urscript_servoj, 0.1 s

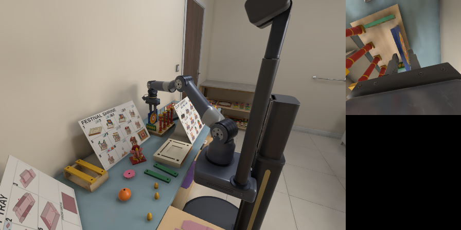R joints 23 62 35 0 82 -111, 650 -249 134, 1 0 -100, 100 -4 1, 28. Torso joints 477. Base. Camera 3 802 632, 37 -84 -39, -91 -42 3
servoj([0.4014, 1.0785, 0.6181, 0.0026, 1.4312, -1.9294])
rq_move(189)
set_torso([0.477])
set_base([0.000, 0.000, 0.0000])

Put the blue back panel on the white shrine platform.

servoj([0.4023, 1.0843, 0.6339, 0.0025, 1.4083, -1.9305])
set_base([0.000, 0.000, -0.0001])
